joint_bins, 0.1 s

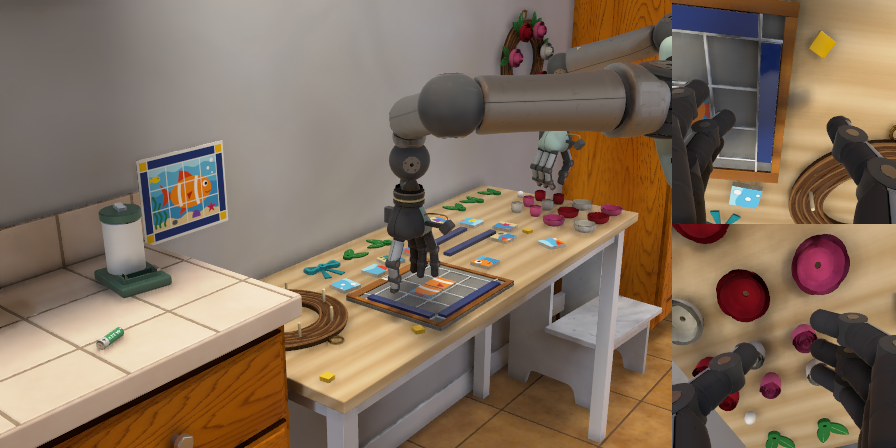R joints 100 33 -126 61 -66 22 39, 654 -361 825, 1 1 -100, 15 99 1, 39, tips 0 -29 145, 23 27 146, 0 27 146, -23 27 146. L joints 98 65 -111 106 -75 -1 49, 481 387 816, 2 0 -100, -16 99 -1, 70, tips 0 43 151, 23 -62 151, 0 -45 152, -23 -56 152. Torso joints 671. Base. Camera -526 1436 1410, 72 -62 -32, -66 -75 -3

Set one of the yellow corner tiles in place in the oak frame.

128 128 128 128 128 128 128 78 128 128 128 128 128 128 128 128 128 128 128 128 128 128 128 128 128 128 128 255 128 128 128 128 125 125 128 128 128 128 128 128 128 128 128 128
